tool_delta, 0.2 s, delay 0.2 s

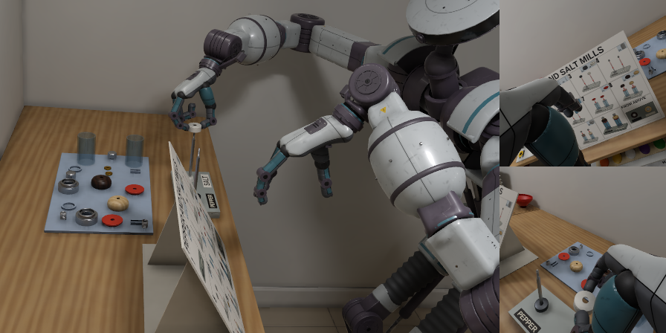R -65 638 1580, 19 93 -32, -87 0 -50, 17, tips 25 31 133, 25 84 136, 9 55 83. L 164 557 1125, 0 100 0, 95 0 31, 119, tips 22 14 152, 30 -130 154, 6 -130 154. Base. Camera 809, 6 42 91, 99 -13 0

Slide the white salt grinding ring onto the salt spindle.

R492500521500500500497t500501500i500497499m500500500 L500500500 B500500500
